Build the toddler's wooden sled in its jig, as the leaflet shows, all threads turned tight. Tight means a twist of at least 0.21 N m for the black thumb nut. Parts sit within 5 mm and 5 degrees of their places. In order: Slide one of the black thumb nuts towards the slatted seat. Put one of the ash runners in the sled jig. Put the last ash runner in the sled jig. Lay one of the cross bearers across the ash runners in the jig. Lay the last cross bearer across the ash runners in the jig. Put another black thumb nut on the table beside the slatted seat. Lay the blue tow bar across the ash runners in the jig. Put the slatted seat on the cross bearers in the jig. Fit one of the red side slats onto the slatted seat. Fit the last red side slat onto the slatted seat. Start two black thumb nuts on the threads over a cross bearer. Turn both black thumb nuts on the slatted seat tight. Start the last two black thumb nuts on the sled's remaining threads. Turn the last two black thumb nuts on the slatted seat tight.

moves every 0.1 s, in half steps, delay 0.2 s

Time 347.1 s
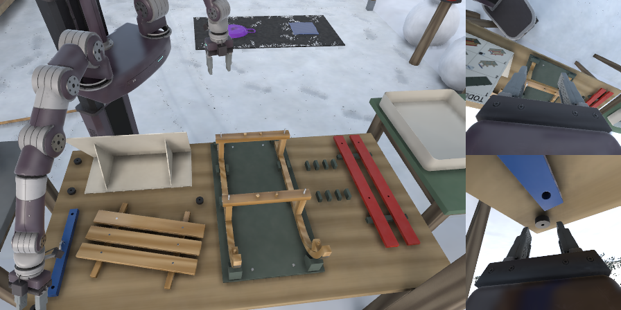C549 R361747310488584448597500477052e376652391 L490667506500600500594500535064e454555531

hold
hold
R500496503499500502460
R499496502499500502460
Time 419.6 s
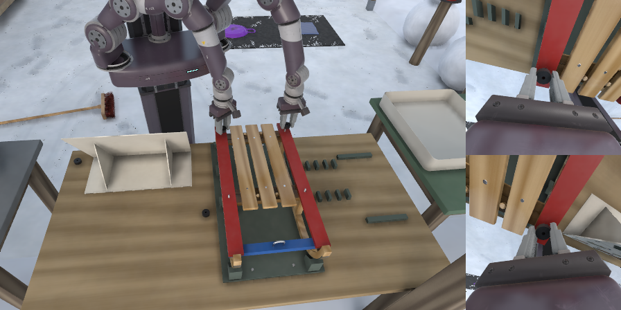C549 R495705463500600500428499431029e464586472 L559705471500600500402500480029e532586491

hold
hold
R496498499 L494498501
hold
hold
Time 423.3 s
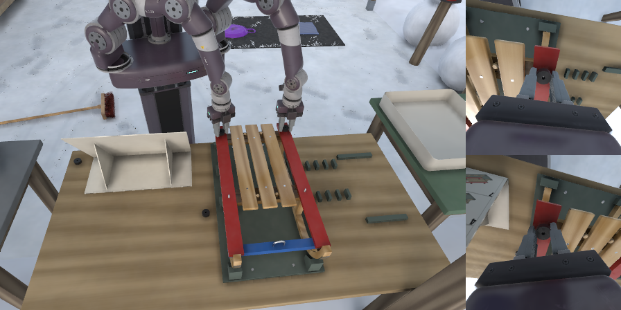C549 R494709463500600500595500530029e464589471 L558709470499600499599501487029e532589490

R498502503500612500500 L498500503500606497500
R498502503500612500500 L499500504500608497500
R498502503501612498500 L499500504500608497500
R496502502501614498500 L499500502500608497500
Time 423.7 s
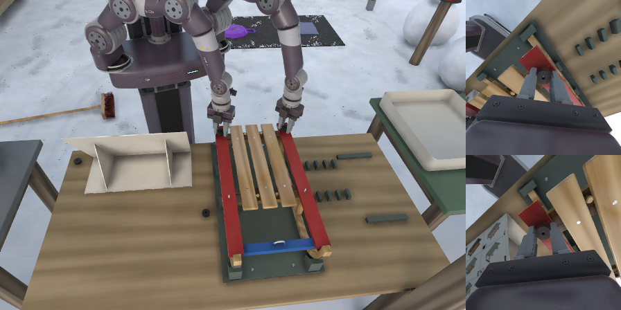C549 R494709463500600500587500451029e464589471 L558709470499600500561500421029e533589490

R496502502500614500500 L499500502498608499500
R498502503500608500500e502504497 L500500503498602499500e496506505
R498502503500570500500e512498497 L499500502498568499500e494506508
R496502502500528500500
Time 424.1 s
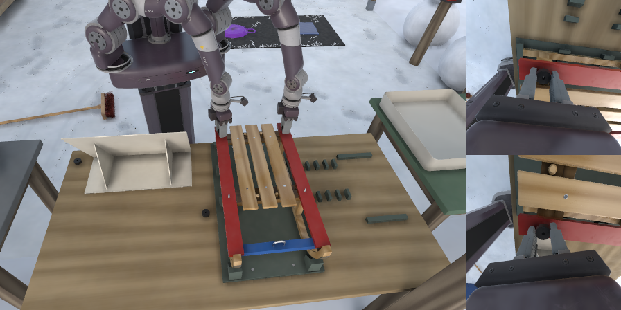C549 R494709463500600500524500403029e464589471 L558709470499600500487500401029e532589490

hold
L499500502498500499500
hold
R499498502 L499498502500500500500
hold
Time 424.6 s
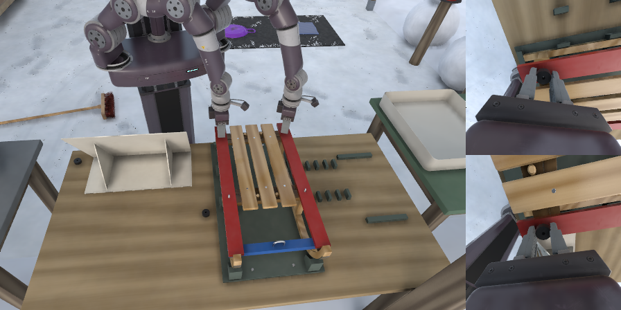C549 R494709463500600500512500401029e465588471 L558709470499600500475500403029e532590490

hold
hold
hold
hold
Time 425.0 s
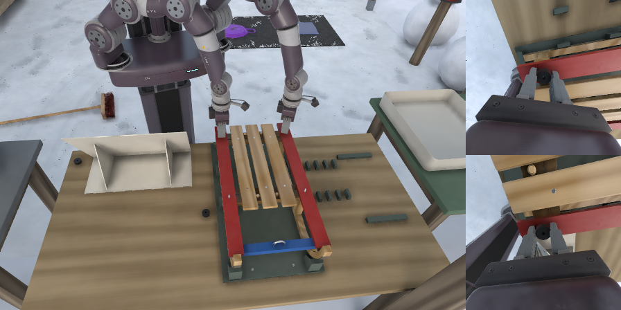C549 R494709463500600500512500401029e465588471 L558709470499600500475500403029e532590490

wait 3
R496500502500454500511 L499498502498450499511
R496502502500406500500 L499500502498400499500
R496502502500384500500 L499500502500378500500
R497500500500382500500 L497498500500378500500
R497498500501382498500 L496498502500378500500
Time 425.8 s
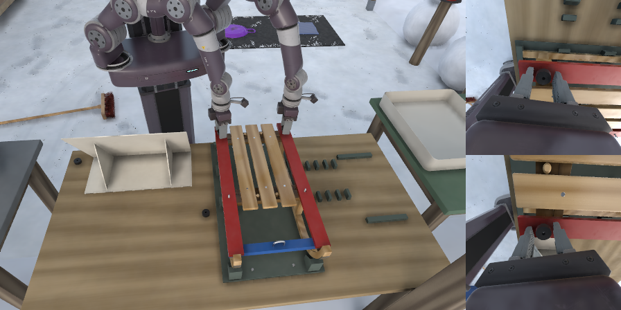C549 R494709463499600500544500410040e465589471 L558709470499600499510499401040e532590490

R497498500501384498500 L496498502499380502500
R497498500500386500500 L497498500499380502500
R499498502500382500500 L497498500502378501500
R499498502500382500500 L497498500502378501500
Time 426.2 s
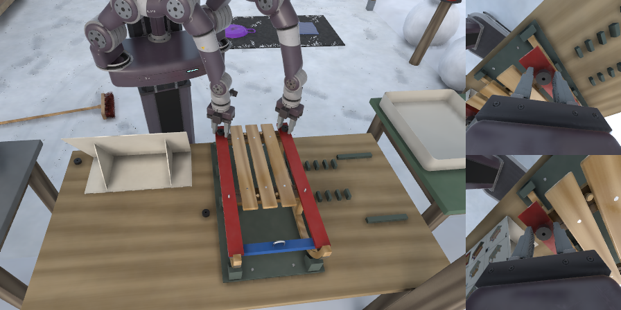C549 R493709463500600501599500485040e465589471 L558709470499600499589500455040e532589490

R497498500498384499500 L499498502500380500500
R497498500498384499500 L499498502500378500500
R498498503500384500500 L496498502499378502500
R499498502500386500500 L496498502499380502500
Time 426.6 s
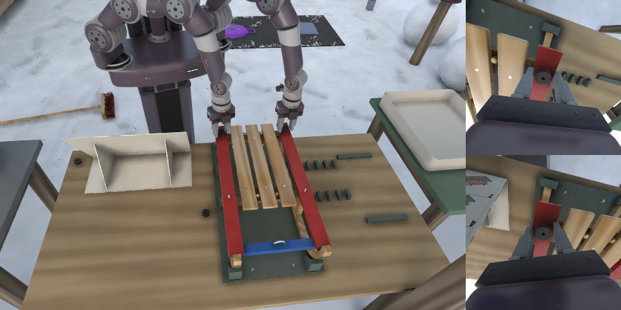C549 R494709463500600500575500566040e465589471 L558709470500600500590500543040e532589490

R497500500500384500500 L497498500500380500500
R497500500500384500500 L497498500500380500500
R496498502500386500500 L497498500499380502500
R496498502498384499500 L499496502499378502500
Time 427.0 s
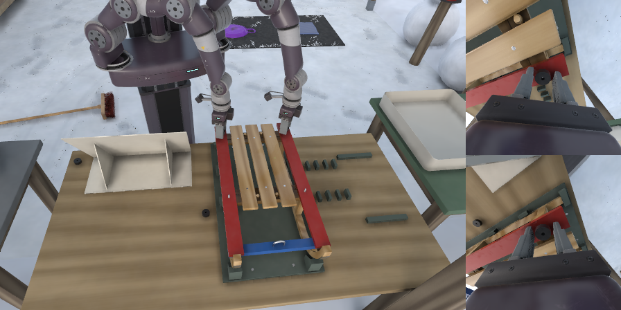C549 R494709463500600501499499600040e465589471 L558709470500600500524500597040e533589490

R497498500498382499500 L499496502500378500500
R497498500500382500500 L497498500500378500500
R497498500500384500500 L496500502499380502500
R499500502500384500500 L496498502499378502500
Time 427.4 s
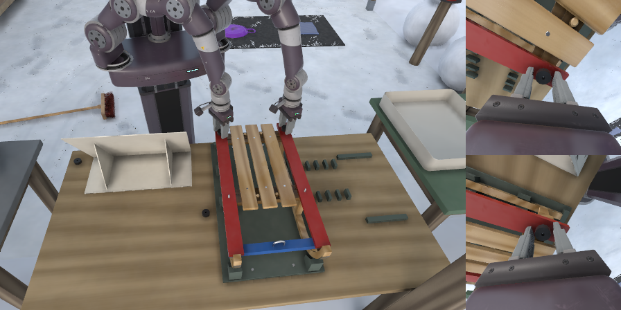C549 R493709463500600500424500565040e464589471 L558709470500600499439500579040e533589489

R499498502498384499500e503502500 L497498500502380501500e498504503
R499498502498384499500 L497498500502380501500
R497498500500400500481 L499498502500396500481
R497498500500480500500 L499496502498478499500
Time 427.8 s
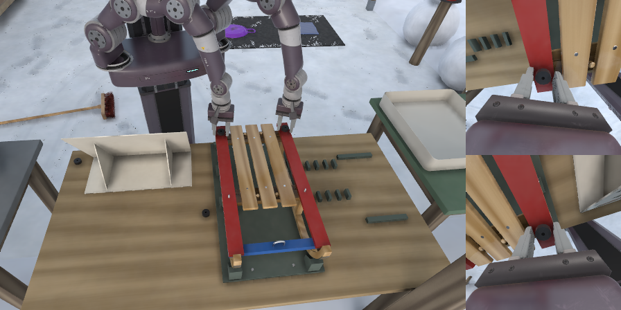C549 R494709463500600500401500484040e465589471 L558709470499600500400499502040e533589490

R497498500500566500500 L497498500498568499500
R496498502500608500500 L497498500500612497500
R497498500500618500500 L497498500501622498492
R497500500500616500500 L499498502501622498500
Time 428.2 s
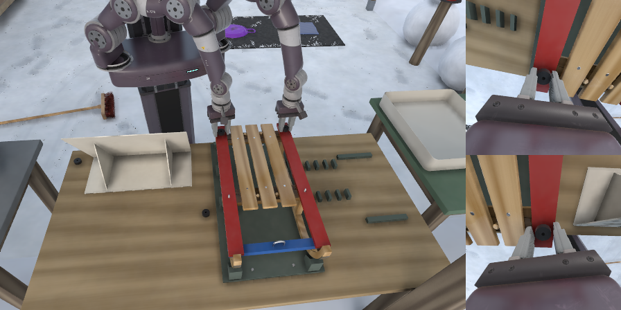C549 R494709463500600500401500489032e464589471 L558709470499600499400499505027e533589490

R497500500500616500500 L499498502498622499500
R497500500500616500500 L497498500500622497500
R496500502500618500500 L497498500500622497500
R496500502500618500500 L499498502500624497500
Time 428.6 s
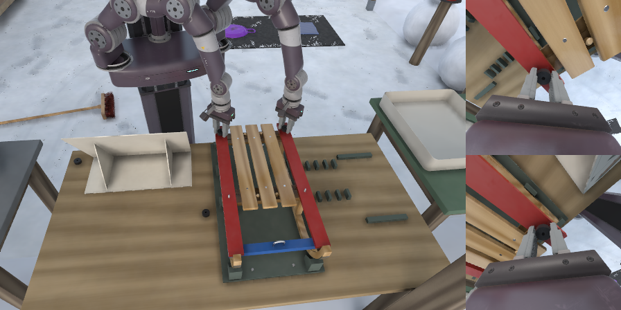C549 R494709463500600500419500559029e464589471 L558709470499600499432500574027e533589490

R496500502500618500500 L499498502498624499500
R496500502500618500500 L499498502498622499500
R496500502500618500500 L498498503498622499500
R496500502500618500500 L496498502497622498500
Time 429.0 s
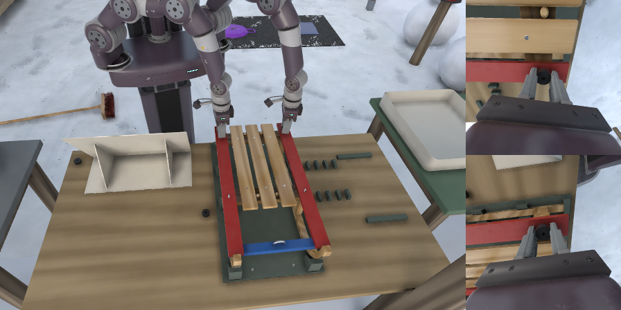C549 R494709463500600500492500600029e464589471 L558709470499600500516500599027e533589489

R496500502500618500500e501502498 L496498502497622498500e495504506
R496500502500618500500 L498498503498622499500
R496500502500616500500 L498498503500622500500
R496500502500614500500 L498498503498620499500
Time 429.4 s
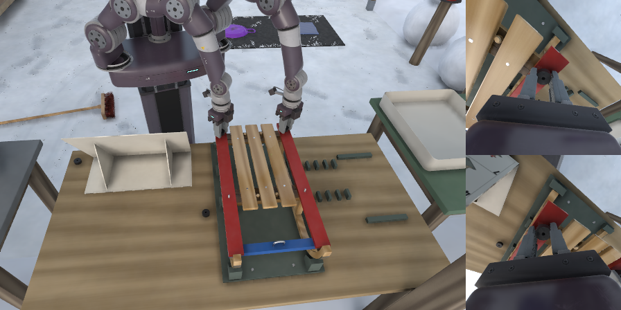C549 R494709463500600500579500562029e464589471 L558709470499600500592501538027e532590490

R496500502500616500500 L498498503498620499500
R496500502500618500500 L498498503500622497500
R498500503500618500500 L498498503500622497500
R498500503500618500500 L498498503500622497500
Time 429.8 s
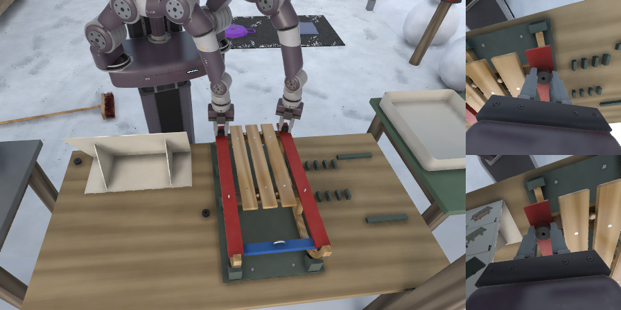C549 R494709463500600500598500482029e464589471 L558709470499600499588501453027e532590490

R498500503500616500500 L499498502500622497500
R498500503501616498500 L499498502500620497500
R498500503501610498500 L499496502498612499500
R498500503500570500500 L499496502498572499500
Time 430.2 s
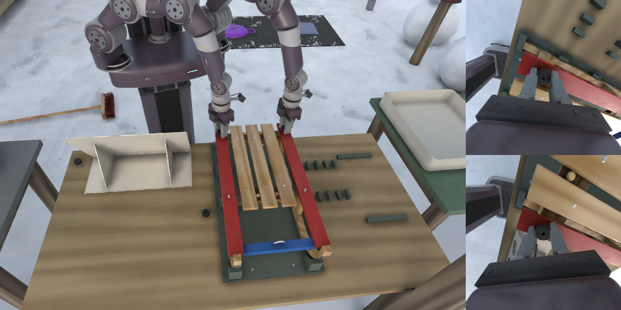C549 R494709463500600500559500419029e464589471 L558709470499600500528500404027e532590490

R498500503500526500500 L499496502498528499500
hold
hold
R498498503500450500511 L499496502498450499513
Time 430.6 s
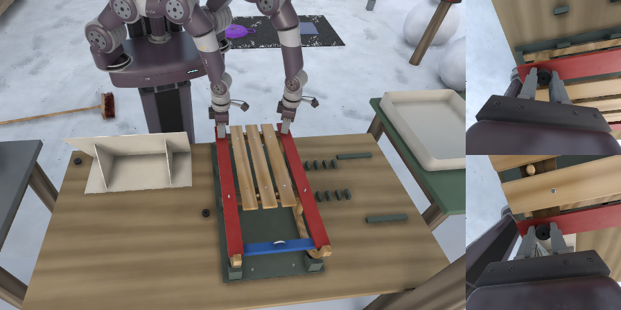C549 R494709463500600500510500401029e464589471 L558709470499600500475500403027e532590490

R498498503500400500500 L499496502498400499500
R499498502500380500500e501500498 L497498500498382499500e496504505
R498500499500378500500 L497498500500378500500
R498500499500378500500 L497498500500378500500
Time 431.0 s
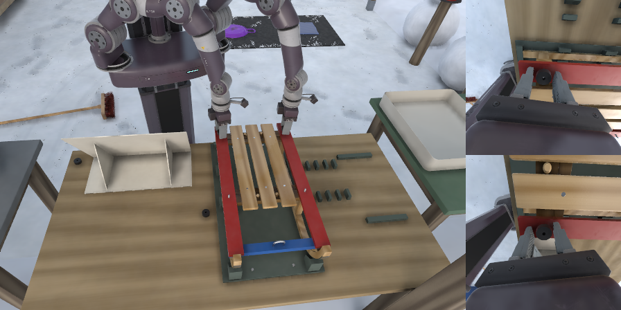C549 R493709464500600500553500416040e464589471 L558709471499600500521500402040e532590490

R497498500500376500500 L497498500500378500500
R497498500500378500500 L497498500499378502500
R497498500500378500500 L499498502499376502500
R499498502500378500500 L499498502502378501500
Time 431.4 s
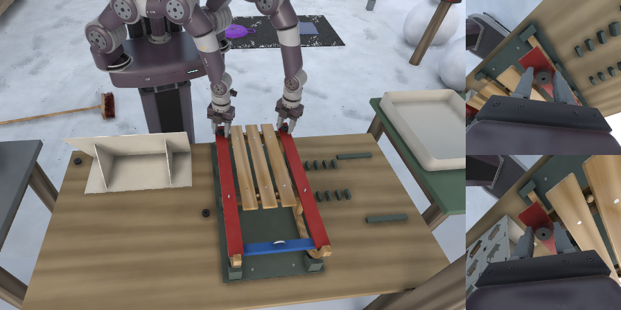C549 R493709463500600500599500489040e464589471 L558709470499600499589500455040e532590490

R499498502500378500500 L496498502502378501500
R497498500500380500500 L496498502500380500500
R497498500500378500500 L497498500500378500500
R496498502500380500500 L497498500499380502500
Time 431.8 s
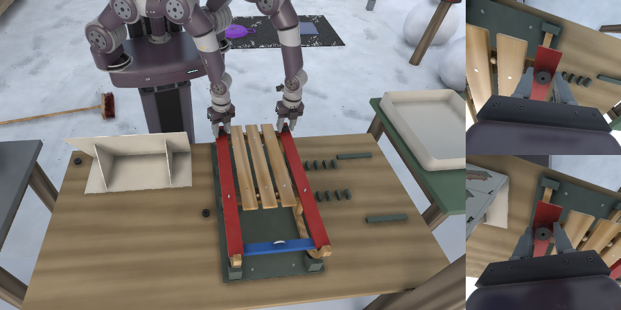C549 R494709463500600500570500571040e464589471 L558709471499600500591501542040e532589490

R499498502500378500500 L497498500499378502500
R499498502500378500500e507500498 L499498502500378500500
R497498500500380500500 L499498502500380500500e500500500
R497500500498378499500 L497498500500378500500
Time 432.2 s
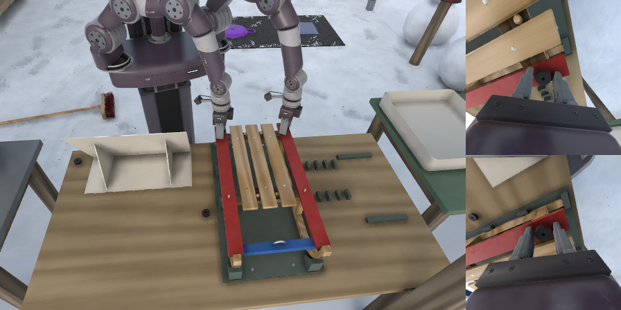C549 R494709463500600500489500599040e464589471 L558709470499600499524501597040e533589489

R496500502498380499500 L496498502499380502500
R499496502500378500500 L497494500499378502500
R497498500500378500500 L499498502500378500500
R497498500500378500500 L497498500500378500500
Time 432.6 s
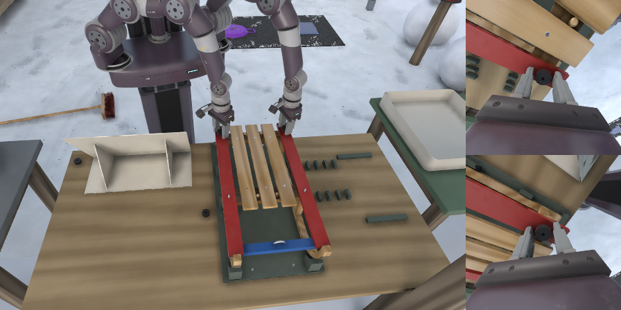C549 R494709463500600500416500554040e464589471 L558709470499600499440500580040e533589490

R497498500500378500500 L497498500500380500500
R499498502500376500500 L496498502500378500500
R499498502498396499481 L496498502500396500480
R496498502498480499500 L497498500500478500500
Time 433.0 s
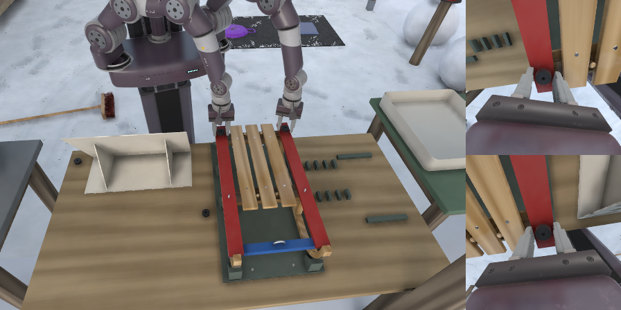C549 R494709463499600500403499477040e464589471 L558709470500600499401500513040e533589489

R496500502500568500500 L499498502500568500500
R497500500501614498500 L499498502500614500500
R497500500500622500500 L497498500500622500500
R497500500500622500492 L497498500498622499500
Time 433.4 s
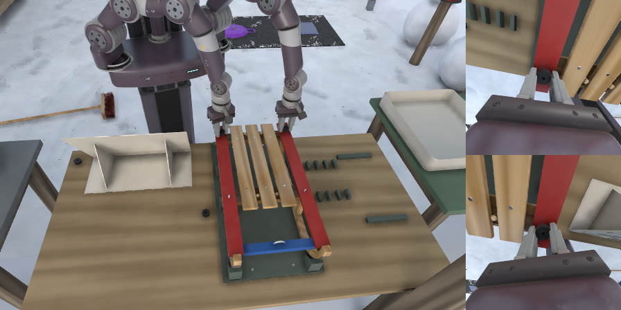C549 R494709463500600500405500469027e464589471 L558709470499600500400499505028e533589489

R497500500500622500500e507498498 L497498500498622499500e494506508
R497500500500620500500 L497498500500620497500
R497500500500620500500 L497498500498620499500
R497500500500622500500 L497498500498622499500
